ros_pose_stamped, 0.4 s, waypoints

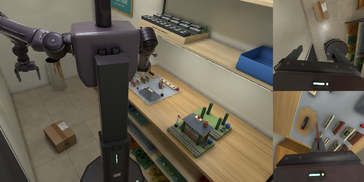R 574 -432 116, 7 -3 -100, -77 63 -7, 4. L 437 462 208, 0 0 -100, 0 -100 0, 110. Base. Camera -814 142 941, 76 -28 -59, -31 -95 5
right_pose: {position: {x: 0.5745, y: -0.4324, z: 0.1163}, orientation: {x: -0.428, y: 0.903, z: -0.028, w: 0.026}}
right_gripper: {position: 0.0042}
left_pose: {position: {x: 0.4368, y: 0.4621, z: 0.2080}, orientation: {x: 1.000, y: 0.000, z: -0.001, w: 0.001}}
left_gripper: {position: 0.1100}
base: {forward: 0.0000, left: 0.0000, turn_left: 0.000}

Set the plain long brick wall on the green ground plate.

right_pose: {position: {x: 0.4993, y: -0.5153, z: 0.1239}, orientation: {x: -0.613, y: 0.788, z: -0.059, w: 0.020}}
right_gripper: {position: 0.0005}
left_pose: {position: {x: 0.4366, y: 0.4621, z: 0.2080}, orientation: {x: 1.000, y: 0.000, z: -0.001, w: 0.000}}
base: {forward: 0.0001, left: 0.0000, turn_left: 0.000}
